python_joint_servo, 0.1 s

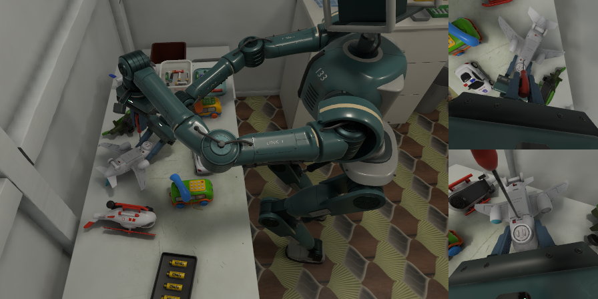R joints 80 -12 -100 43 -90 19 -7, 623 231 795, 47 71 -53, 86 -51 8, 46. L joints 92 29 -72 63 -104 104 103, 608 231 934, 13 6 -99, 94 -32 11, 17. Torso joints 256. Base. Camera 216 783 1614, 15 -60 -79, -97 -24 0
right.servo_j([1.391, -0.206, -1.752, 0.750, -1.563, 0.333, -0.128])
right.gripper.move(0.046)
left.servo_j([1.614, 0.498, -1.256, 1.099, -1.821, 1.806, 1.798])
left.gripper.move(0.017)
torso.move(0.256)
base.move(0.000, 0.000, 0.000)

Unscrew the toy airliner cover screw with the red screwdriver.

right.servo_j([1.390, -0.204, -1.754, 0.754, -1.565, 0.330, -0.124])
right.gripper.move(0.037)
left.servo_j([1.620, 0.502, -1.254, 1.106, -1.820, 1.811, 1.800])
left.gripper.move(0.008)
